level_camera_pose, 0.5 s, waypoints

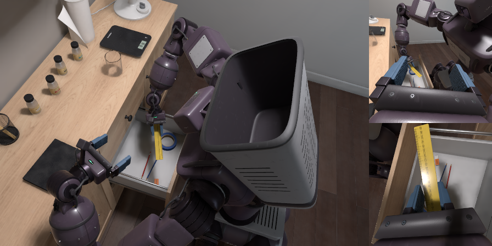R -16 1219 735, 15 76 -63, -99 9 -12, 33. L -135 775 395, 65 17 74, 75 0 -66, 94. Camera 1835, 8 83 55, 100 -10 0
R496805434515576437401509488033 L466694349565517574575500434094

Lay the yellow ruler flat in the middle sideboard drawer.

R480850436484582445404500529023
